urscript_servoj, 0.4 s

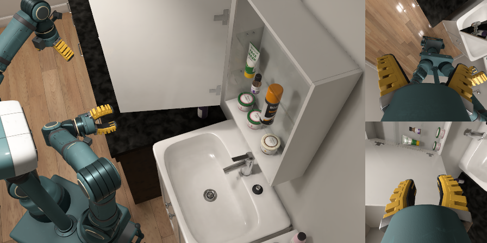R joints -94 4 -30 134 97 -104 11, 339 -88 1317, 75 -65 -10, -31 -21 -93, 44. L joints -32 11 -8 61 -18 115 17, 435 179 1435, 0 0 -100, 0 -100 0, 87. Torso joints 113. Camera -192 -642 2330, 50 26 -82, 43 -90 -2
servoj([-1.6486, 0.0701, -0.5296, 2.3408, 1.6966, -1.8160, 0.1887]) # right
rq_move(125) # right
servoj([-0.5521, 0.1986, -0.1444, 1.0576, -0.3222, 2.0097, 0.2884]) # left
rq_move(1) # left
set_torso([0.113])

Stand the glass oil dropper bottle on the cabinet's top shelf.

servoj([-1.4645, -0.4399, -0.2198, 2.4815, 1.5838, -1.8269, -0.3811]) # right
rq_move(129) # right
servoj([-0.5512, 0.1970, -0.1451, 1.0611, -0.3230, 2.0071, 0.2874]) # left
